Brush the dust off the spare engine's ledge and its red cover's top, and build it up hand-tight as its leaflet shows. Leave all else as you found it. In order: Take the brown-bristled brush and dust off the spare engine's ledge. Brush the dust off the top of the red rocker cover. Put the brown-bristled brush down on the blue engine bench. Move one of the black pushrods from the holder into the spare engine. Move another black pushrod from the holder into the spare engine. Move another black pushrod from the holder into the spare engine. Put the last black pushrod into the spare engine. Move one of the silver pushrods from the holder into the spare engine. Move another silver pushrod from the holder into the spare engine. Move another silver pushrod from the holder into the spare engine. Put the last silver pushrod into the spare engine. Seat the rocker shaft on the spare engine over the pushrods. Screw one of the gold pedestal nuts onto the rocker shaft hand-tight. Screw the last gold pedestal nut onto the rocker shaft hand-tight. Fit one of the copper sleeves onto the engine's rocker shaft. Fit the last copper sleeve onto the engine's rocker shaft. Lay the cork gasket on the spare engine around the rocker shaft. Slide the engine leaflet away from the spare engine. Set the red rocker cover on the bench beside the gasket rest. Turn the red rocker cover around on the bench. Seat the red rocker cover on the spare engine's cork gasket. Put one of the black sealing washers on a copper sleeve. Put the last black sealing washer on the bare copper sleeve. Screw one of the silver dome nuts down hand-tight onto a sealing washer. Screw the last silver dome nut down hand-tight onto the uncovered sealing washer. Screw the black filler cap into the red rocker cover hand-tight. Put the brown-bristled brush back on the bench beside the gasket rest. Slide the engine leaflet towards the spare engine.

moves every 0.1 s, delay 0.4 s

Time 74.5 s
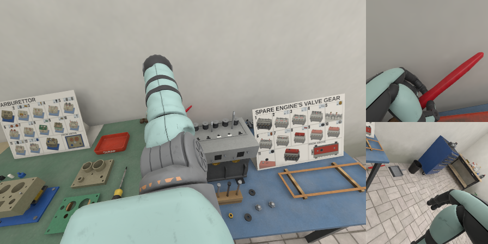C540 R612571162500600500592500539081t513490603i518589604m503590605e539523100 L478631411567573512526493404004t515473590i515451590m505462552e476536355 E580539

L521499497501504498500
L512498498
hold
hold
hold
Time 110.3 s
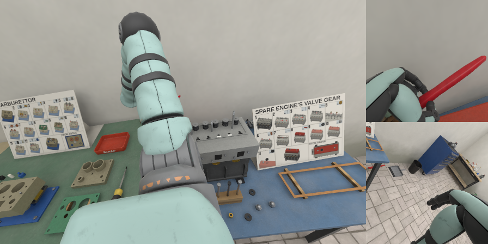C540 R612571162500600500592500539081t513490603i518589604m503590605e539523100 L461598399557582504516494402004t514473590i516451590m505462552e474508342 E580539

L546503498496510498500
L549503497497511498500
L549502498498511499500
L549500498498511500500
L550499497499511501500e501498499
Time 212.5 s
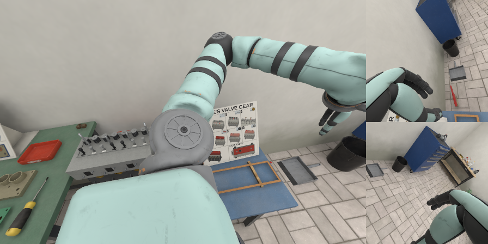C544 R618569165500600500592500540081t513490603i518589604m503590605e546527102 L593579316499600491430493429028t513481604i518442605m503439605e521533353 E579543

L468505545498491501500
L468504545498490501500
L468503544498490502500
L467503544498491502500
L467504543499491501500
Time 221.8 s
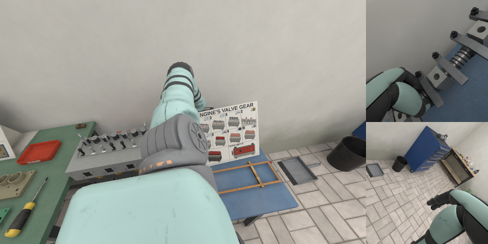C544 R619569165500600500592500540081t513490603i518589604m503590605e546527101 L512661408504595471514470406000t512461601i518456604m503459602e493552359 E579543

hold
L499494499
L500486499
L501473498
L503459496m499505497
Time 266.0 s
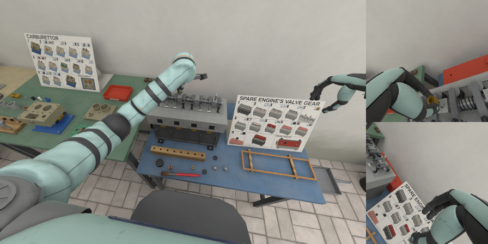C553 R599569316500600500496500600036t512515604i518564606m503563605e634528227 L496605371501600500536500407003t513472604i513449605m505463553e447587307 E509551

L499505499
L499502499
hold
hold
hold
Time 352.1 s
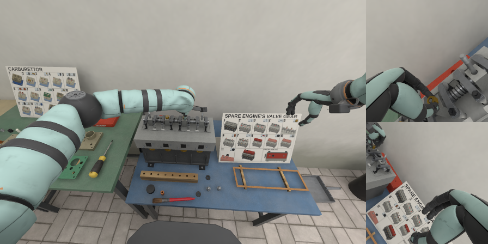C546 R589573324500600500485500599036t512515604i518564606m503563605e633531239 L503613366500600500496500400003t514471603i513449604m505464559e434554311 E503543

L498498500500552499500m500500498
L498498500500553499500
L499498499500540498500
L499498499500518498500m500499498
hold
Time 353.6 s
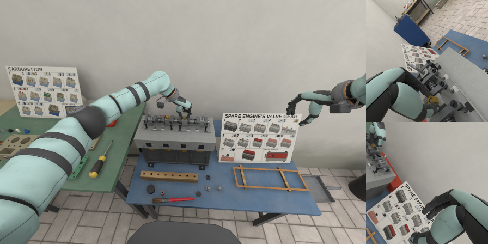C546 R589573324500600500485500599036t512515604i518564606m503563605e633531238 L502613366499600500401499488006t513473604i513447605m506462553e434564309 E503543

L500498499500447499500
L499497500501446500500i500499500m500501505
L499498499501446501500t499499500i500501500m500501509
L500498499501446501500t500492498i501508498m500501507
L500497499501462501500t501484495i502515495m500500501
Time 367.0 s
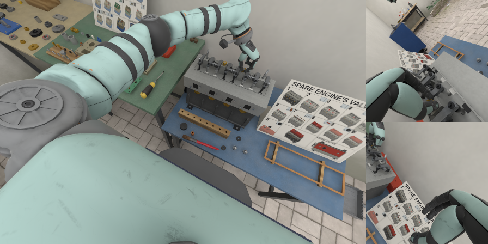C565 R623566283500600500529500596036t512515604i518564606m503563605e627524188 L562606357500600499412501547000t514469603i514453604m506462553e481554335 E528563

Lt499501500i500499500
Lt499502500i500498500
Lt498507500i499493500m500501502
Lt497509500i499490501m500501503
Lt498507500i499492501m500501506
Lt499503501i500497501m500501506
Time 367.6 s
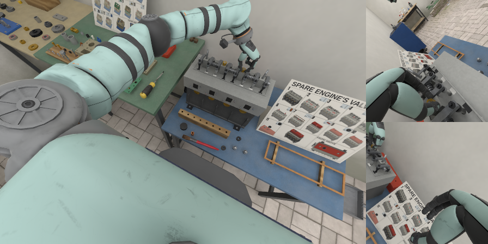C565 R623566283500600500529500596036t512515604i518564606m503563605e626524187 L562606357500600499412501547003t516472604i514451604m506462553e480554335 E528563

L498493500m499500506
L499481501501499500500i500501500
L494477498t500501500i500499500
L482488489500498500500m500500501
L472502480500496500500
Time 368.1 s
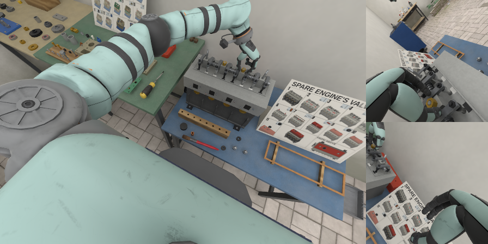C565 R623566283500600500529500596036t512515604i518564606m503563605e626524187 L562606357500600499412500547015t513480604i513441605m506463558e480554335 E528563

L466512472500495500500
L464517467499495500500e453504505
L466520465499495500500e459503502
L468521464499495500500
L469522464499495500500
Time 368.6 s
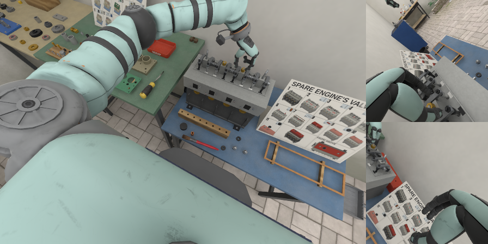C565 R622566283500600500529500596036t512515604i518564606m503563605e626524187 L556600353500600501410499543016t513481605i513440605m505463562e468551339 E528563

L470525467499495500500
L470530472499495500500
L471535477499495500500
L474539482499495500500
L477542485500495500500
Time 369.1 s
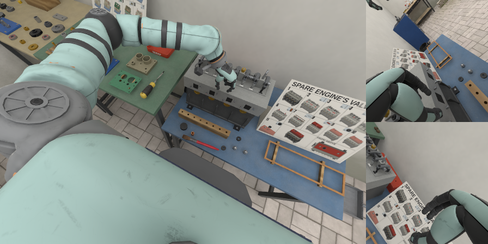C565 R623566283500600500529500596036t512515604i518564606m503563605e626524187 L538612335500600501406500534017t513481605i513440605m505463562e445554340 E528563

L479544485500495501500
L480544485500495500500
L481544486500495500500
L481544487500495500500
L482543487500496500500
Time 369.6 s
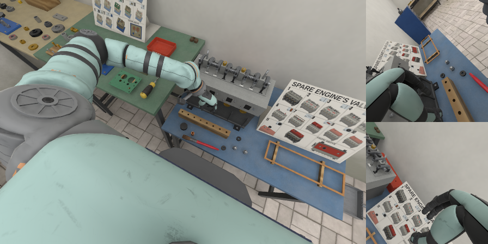C565 R623566283500600500529500596036t512515604i518564606m503563605e626524187 L524633323500600500403500524017t513481605i513440605m505463562e433564335 E528563

L485539489
L489531492501499500500
L493520495
L497508497
L499501499
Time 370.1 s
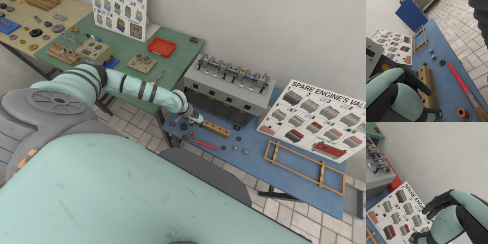C565 R623566283500600500529500596036t512515604i518564606m503563605e626524187 L513658315500600499401500515017t513481605i513440605m505463562e426581326 E528563

hold
hold
hold
hold
L500499500
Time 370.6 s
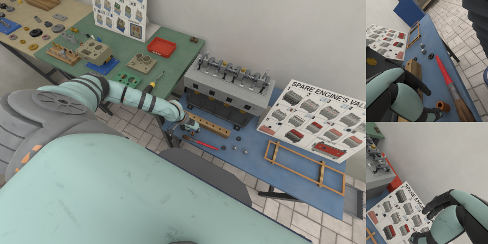C565 R623566283500600500529500596036t512515604i518564606m503563605e627524187 L510668313500600500401500514017t513481605i513440605m505463562e426586322 E528563

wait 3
E496486
E489460
E481434
E478422
E481433
hold
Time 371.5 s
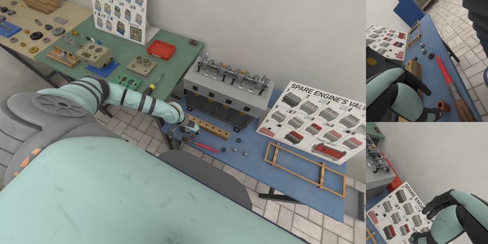C563 R622566284500600500528500596036t512515604i518564606m503563605e627525188 L510669313500600500401500513017t513481605i513440605m505463562e425587320 E528561

hold
hold
hold
hold
hold
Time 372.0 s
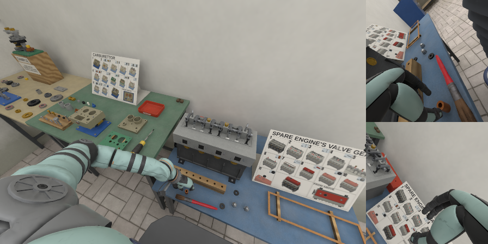C544 R617573289500600500519500598036t512515604i518564606m503563605e630532194 L502676308500600500400500504017t513481605i513440605m505463562e417594307 E523542

hold
L500509501500500499500
L500519502
L499519501
L499514500
L499507499
hold
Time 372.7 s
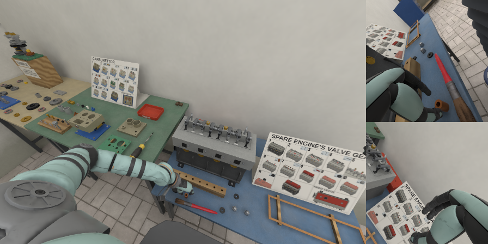C544 R616574289500600500519500598036t512515604i518564606m503563605e630532195 L502679308500600500400500504017t513481605i513440605m505463562e417595306 E522542

hold
Lt500497500i500503500
Lt500494500i500508500
Li500510500
Lt500495500i500506500
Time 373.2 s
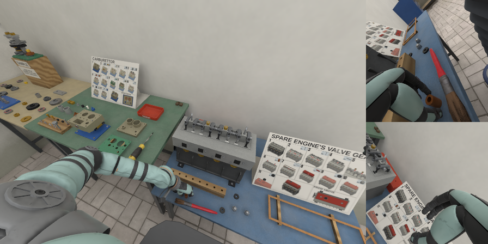C544 R616574289500600500519500598036t512515604i518564606m503563605e630532195 L502685308500600500400500504017t513481605i513440605m505463562e420597306 E522542

Lt500496500i500505500
Lt500499499i500502499
Lt500495499i501507498
Lt501491497i502510496m500500497
L500496500t501489497i502511496
L500485500
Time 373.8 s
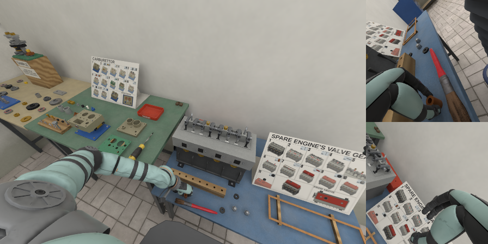C544 R616574289500600500519500598036t512515604i518564606m503563605e630532195 L502685308500600500400500504007t513475605i513448606m505463562e420597306 E522542

L499472500t500489497m500500497
L498461505500499500500
L497454511500497500500m500500497
L495453517499495500500
L494454523499493500500
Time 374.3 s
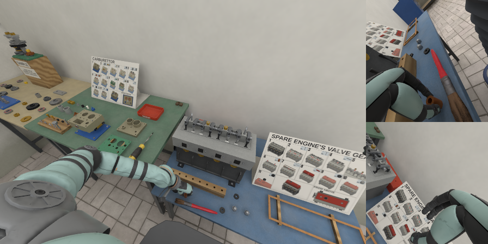C544 R616574289500600500519500598036t512515604i518564606m503563605e630532195 L502682308500600500400500504005t513475604i514451605m505463559e419596306 E522542

L496454526500493500500t501489497m500500498
L497454526500493500500
L498454525500492500500
L499454525500492500500m500499498
L500455525500492499500
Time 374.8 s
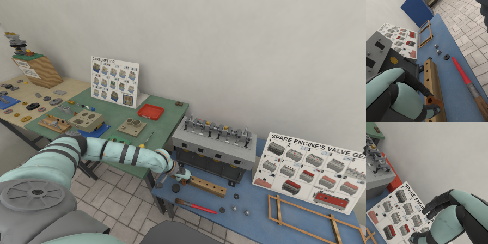C544 R616574289500600500519500598036t512515604i518564606m503563605e630532195 L500659316500600500400500496005t513474604i514451605m505463556e411583311 E522542

L500455526499492500500
L501455527500492500500
L503457529500492500500
L505460532500492500500
L506462535500492500500
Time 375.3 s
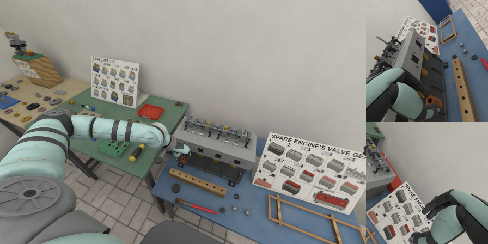C544 R616574289500600500519500598036t512515604i518564606m503563605e630532194 L499633331501600500402501481005t513474604i514451605m505462553e407566315 E522542

L509466538500492500500
L511470541501492500500
L512475542501493500500
L513479541501493500500
L511486533501495500500
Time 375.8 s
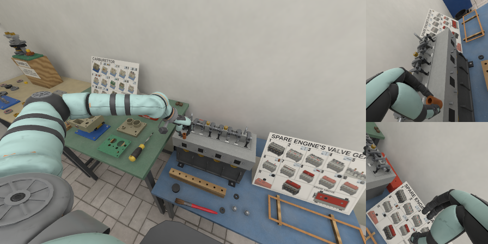C544 R616574289500600500519500598036t512515604i518564606m503563605e630532194 L501611348500600499406500466005t513474604i514451605m505462553e410553319 E522542

L508493523
L504497511501499500500
L500499502t502489497i501509497
hold
hold
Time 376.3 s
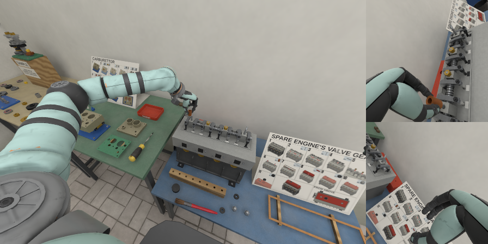C544 R616574289500600500519500598036t512515604i518564606m503563605e630532194 L508598370500600499411500454005t513474604i514451605m505462553e423550325 E522542

L501503500
L503506501
L502507500
L500506499
hold
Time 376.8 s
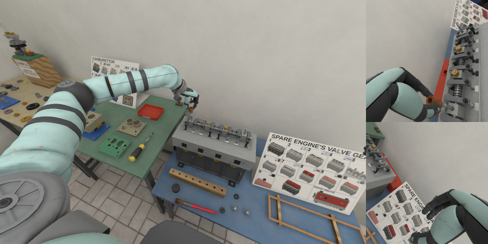C544 R616574289500600500519500598036t512515604i518564606m503563605e630532194 L509598373500600500412500453005t514474604i513450605m505462553e425551326 E522542

L499499499501500499500
hold
L499498499500500500500
hold
hold
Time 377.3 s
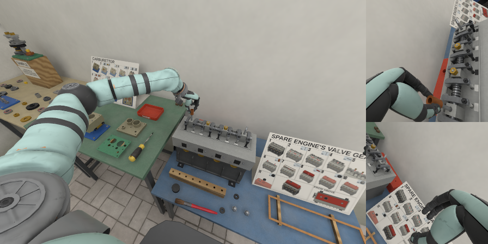C544 R616574289500600500519500598036t512515604i518564606m503563605e630532194 L510602374500600500412500453005t514474604i513450605m505462553e426553326 E522542

L499506499
L499513499
L499516499
L499516499
L499512499
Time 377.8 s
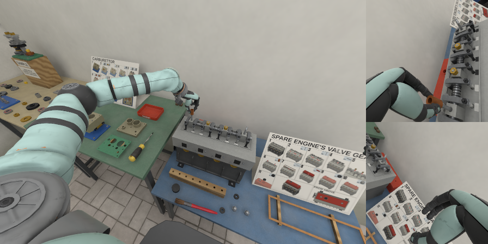C544 R616574289500600500519500598036t512515604i518564606m503563605e630532194 L510602374500600500412501453005t514474604i513450605m505462553e426553326 E522542

L499509499t500492498i501507498
Lt500497499i500503499
Lt500501500i500499500
L499498499t500502500i500499500
Lt500502500i500498500
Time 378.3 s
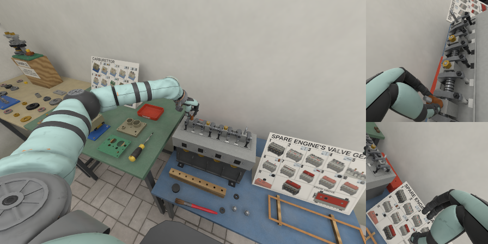C544 R616574289500600500519500598036t512515604i518564606m503563605e630532194 L510611374500600500412500453005t514474604i513450605m505462553e427557326 E522542

L499499499t500502500i500498500
Lt500505500i500494500m500500501
Li500493500m500499503
Lt499503500m500501505
Lm500500505
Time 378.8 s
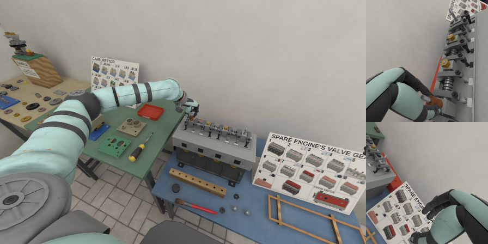C544 R616574289500600500519500598036t512515604i518564606m503563605e630532194 L510611374500600500412500453009t514476604i513448605m505462553e427558326 E522542

L499496499m500500505
L499486499m500501504
L499475499m500500502
L495466496500498500500m500500501e496479501
L490461494500496500500m500500501
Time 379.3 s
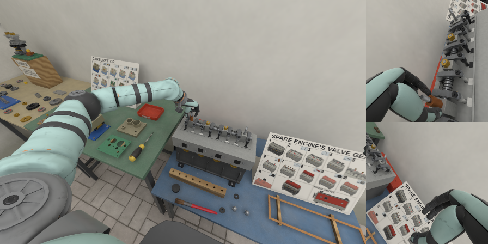C544 R616574289500600500519500598036t512515604i518564606m503563605e630532194 L510611374500600500412500453016t513481604i513441605m505463558e427558326 E522542

L482461489500494500500
L474461485500492500500
L469462484499491500500m500500501
L468462484499490500500
L468463485499490500500
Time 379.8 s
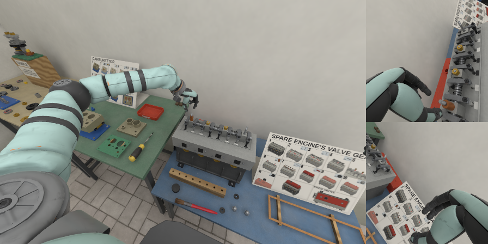C544 R616574289500600500519500598036t512515604i518564606m503563605e630532194 L507596372500600501414501450017t513481604i513441605m505463561e423549325 E522542

L468462485499491500500
L469462485499491500500
L469462485499491500500
L469461485499491501500
L469461486499491501500
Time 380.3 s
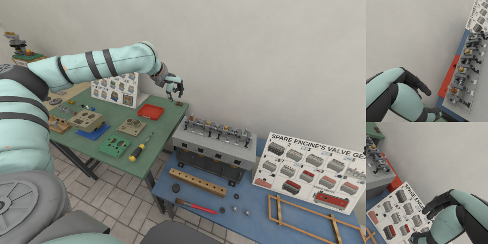C544 R616573289500600500519500598036t512515604i518564606m503563605e630532194 L491575364501600501424501435016t513481604i513441605m505463562e408536317 E522542

L468463485499491500500
L469466485500491500500
L474474487500494501500
L481482491499497501500
L491490495499498500500
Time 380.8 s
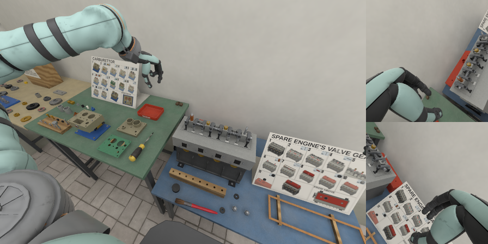C544 R616574289500600500519500598036t512515604i518564606m503563605e630532194 L474554356501600500437501422016t513481604i513441605m505463562e396526304 E522542

hold
hold
hold
L499498499
hold
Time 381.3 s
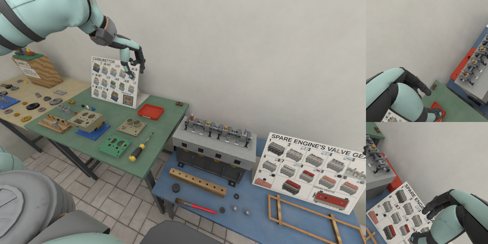C544 R617573290500600500519500598036t512515604i518564606m503563605e631532195 L464544352501600500444501417016t513481604i513441605m505463562e390522295 E522542

B499499502
B497494507
B493487515
B490481523
B487475530
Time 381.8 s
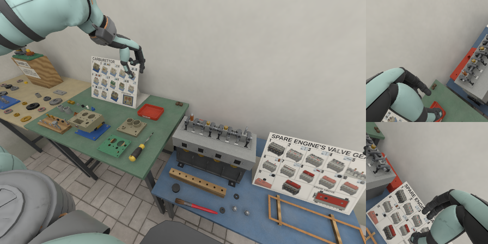C544 R616573289500600500519500598036t512515604i518564606m503563605e631532194 L464544352501600500444500417016t513481604i513441605m505463562e390522294 E522542

B483468538
B480463545
B478458551
B476453556
B475448561
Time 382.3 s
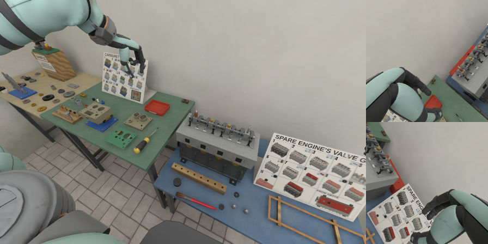C544 R617573289500600500519500598036t512515604i518564606m503563605e629532193 L464544351501600500444500417016t513481604i513441605m505463562e391522297 E522542

L502498498 B473445565
B471442569
B471440571
B470438573
B470438574
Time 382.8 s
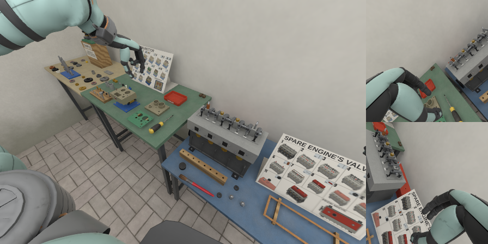C544 R617573289500600500519500598036t512515604i518564606m503563605e629532194 L464545352501600500444500417016t513481604i513441605m505463562e391522300 E522542

B470437575
B470438573
B470439571
B472442569
B473445566
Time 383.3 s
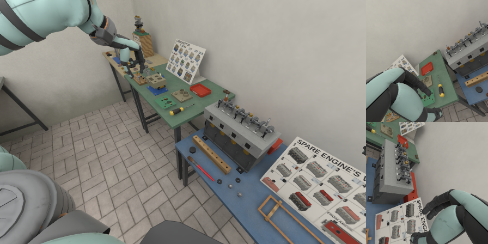C544 R617573290500600500519500598036t512515604i518564606m503563605e628533195 L464544352501600500444501417016t513481604i513441605m505463562e391522301 E522542

B474448561
B476452556
B479458551
B481463545
B483468538
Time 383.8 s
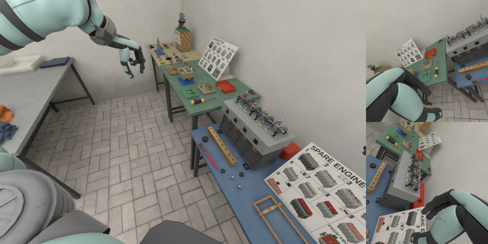C544 R616574290500600500519500598036t512515604i518564606m503563605e628533195 L464544352501600500444501417016t513481604i513441605m505463562e390522301 E522542

B486474531
B490481524
B493487516
B496493507
hold
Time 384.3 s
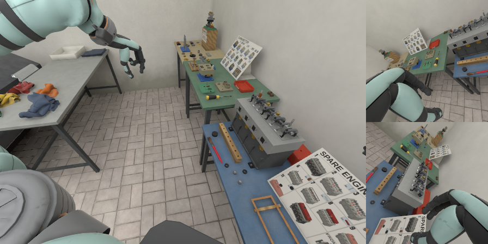C544 R616574290500600500519500598036t512515604i518564606m503563605e629533195 L463544352500600500444501417016t513481604i513441605m505463562e390522298 E522542

hold
hold
hold
hold
hold
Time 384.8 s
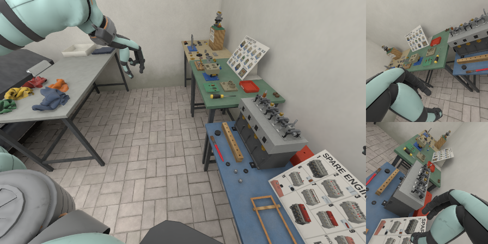C544 R616574290500600500518500598036t512515604i518564606m503563605e630533195 L463544352501600500444500417016t513481604i513441605m505463562e390522295 E522542

hold
hold
hold
R499500499 L499501499
R499505499e500506501 L500505499e500508502
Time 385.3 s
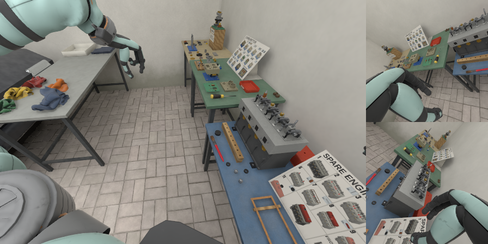C544 R616573289500600500519500598036t512515604i518564606m503563605e630532195 L464544352501600500444500417016t513481604i513441605m505463562e390522294 E522542

R500510499e501512502 L500510499e501515503
R500515500e501517502 L500515500e501521504
R500520500e501518501 L500519500e500522503
R500523500e501518501 L500523500e499521501
R499520499e500516501 L499520499e500519501
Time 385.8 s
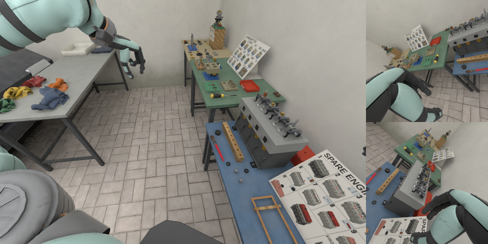C544 R616574289500600500519500598036t512515604i518564606m503563605e631531194 L464545351501600500444500417016t513481604i513441605m505463562e390521294 E522542

R499517498499500500500e500515501 L499517498499500500500e501519502
R500517498e500515501 L499517498e501520503
R500517499e500514501 L500517499e501520502
R500517499e499514500 L500518500e501520502
R500519499e499515501 L500519500e501521502
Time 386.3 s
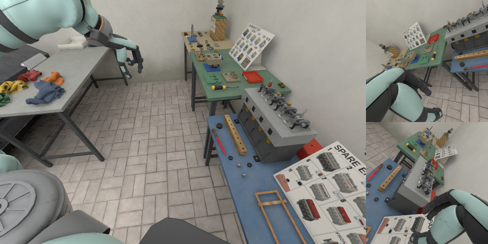C546 R615575286500600499519501598036t512515604i518564606m503563605e629530191 L462546348500600500444500417016t513481604i513441605m505463562e388522291 E522542

R500520499e499514501 L499520499e500521501
R500518499e498512501 L499517499e500519501
R499516499e497510501 L499516499e501518501
R499517499e496510501 L500517498e501519501
R500520499e496510501 L500520499e501520500
